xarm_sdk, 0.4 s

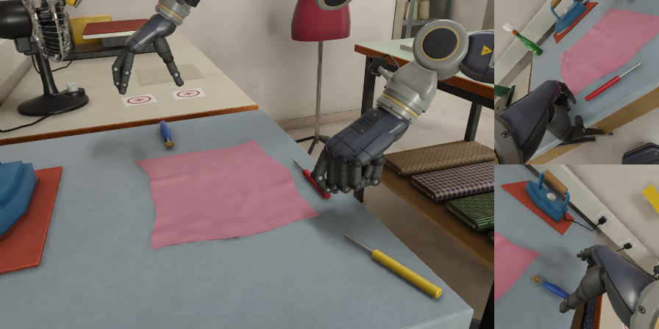R 637 -393 125, 0 0 -100, 100 3 0, 96, tips 15 -12 123, 21 106 124, 4 106 125, -13 107 122, -28 104 102. L 385 -14 20, 0 0 -100, -100 2 0, 15, tips 17 -26 106, 17 -68 108, 6 -44 75, -10 -40 66, -22 -39 60. Camera 675 456 346, -24 -86 -45, -96 29 -4
right.set_servo_cartesian([636.8, -393.2, 124.9, 179.9, 0.0, 91.9])
right.set_gripper_position(850)
right.move_thumb(14.9, -12.1, 123.1)
right.move_index(21.1, 105.7, 124.2)
right.move_middle(3.9, 106.3, 125.3)
right.move_ring(-12.6, 106.7, 121.6)
right.move_little(-28.2, 104.4, 102.2)
left.set_servo_cartesian([385.1, -14.3, 20.4, -180.0, 0.2, -91.0])
left.set_gripper_position(135)
left.move_thumb(16.7, -25.7, 106.3)
left.move_index(17.3, -68.4, 107.6)
left.move_middle(6.2, -43.5, 74.7)
left.move_ring(-10.1, -40.0, 66.3)
left.move_little(-21.8, -39.1, 60.0)

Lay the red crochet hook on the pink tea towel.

right.set_servo_cartesian([636.4, -392.7, 125.8, 179.9, 0.0, 91.9])
right.move_thumb(14.9, -12.0, 123.1)
left.set_servo_cartesian([386.0, -18.4, 23.1, -180.0, 0.2, -91.0])
left.set_gripper_position(137)
left.move_thumb(16.7, -25.6, 106.3)
left.move_index(17.2, -68.6, 107.2)
left.move_middle(6.1, -43.4, 75.2)
left.move_ring(-10.1, -40.1, 66.6)
left.move_little(-21.4, -38.4, 59.6)
